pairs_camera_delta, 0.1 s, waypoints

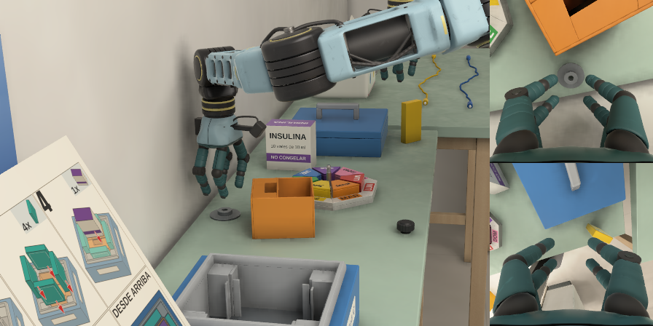R 342 -204 1822, 2 94 33, 54 -28 79, 46, tips 19 -31 131, 19 31 131, -19 31 131, -19 -31 131. L -41 39 1503, 4 95 30, -48 28 -83, 39, tips 19 28 131, 19 -27 131, -19 -27 131, -19 27 131. Base. Camera 545, -4 -95 -30

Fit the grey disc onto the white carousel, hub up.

R: position x=+0 y=+0 z=+0 rotation rx=-0.1 ry=+0.0 rz=+0.1 grip=+1 thumb thumb_x=+0 thumb_y=+0 thumb_z=+0 index index_x=+0 index_y=+0 index_z=+0 middle middle_x=+0 middle_y=+0 middle_z=+0 ring ring_x=+0 ring_y=+0 ring_z=+0 | L: position x=+1 y=+2 z=+2 rotation rx=+0.1 ry=+0.1 rz=+0.2 grip=-1 thumb thumb_x=+0 thumb_y=-1 thumb_z=+0 index index_x=+0 index_y=+0 index_z=+0 middle middle_x=+0 middle_y=+0 middle_z=+0 ring ring_x=+0 ring_y=+1 ring_z=+0 | base forward=+0 left=+0 turn_left=+0.0
